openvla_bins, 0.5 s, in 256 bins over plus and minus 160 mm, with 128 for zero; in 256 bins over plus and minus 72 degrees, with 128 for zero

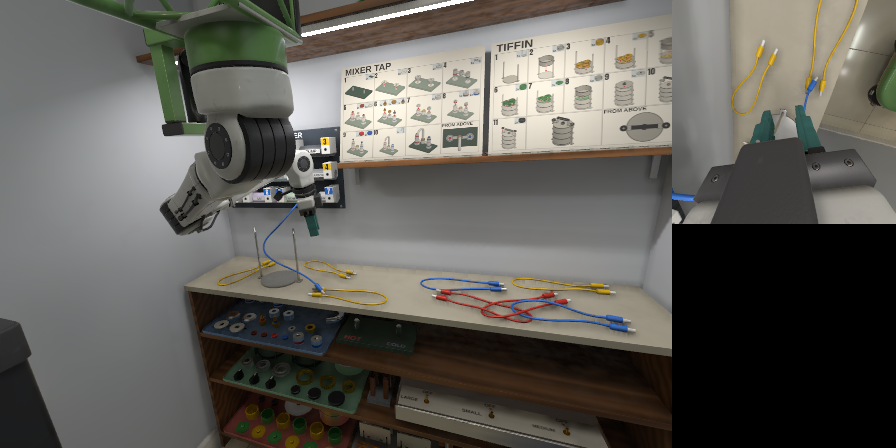R -71 18 999, 20 89 41, 2 42 -91, 33. Base. Camera 476, -7 -96 -26

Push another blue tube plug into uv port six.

150 218 110 127 172 166 88 128 128 128
